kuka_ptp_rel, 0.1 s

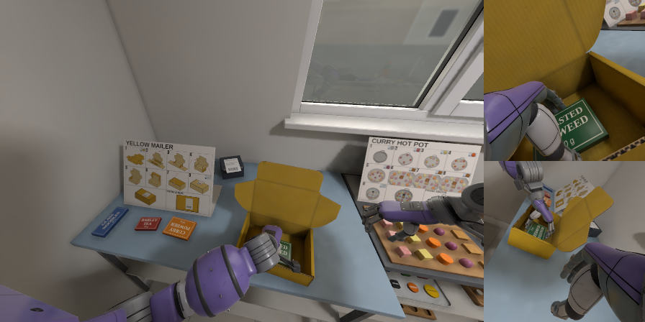R joints 62 61 -46 82 102 -70 -64, 481 -316 940, 1 0 -100, 33 94 0, 42, tips 15 18 124, 21 75 125, 4 75 126, -13 76 122. L joints 32 12 -49 100 -5 -69 52, 430 -32 798, 2 -14 -99, -100 7 -3, 75, tips 15 -2 124, 21 -92 125, 4 -92 125, -13 -92 121. Torso joints 489. Base. Camera 139 21 1395, 78 19 -60, 24 -97 0

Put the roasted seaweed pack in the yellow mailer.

R: GRIP(42.5)
L: GRIP(78.3)
L: SET_thumb({thumb_x -0.1, thumb_y 1.6, thumb_z -0.2})
L: SET_index({index_x 0.0, index_y -1.6, index_z -0.1})
L: SET_middle({middle_x -0.1, middle_y -1.9, middle_z 0.0})
L: SET_ring({ring_x 0.0, ring_y -1.6, ring_z 0.3})
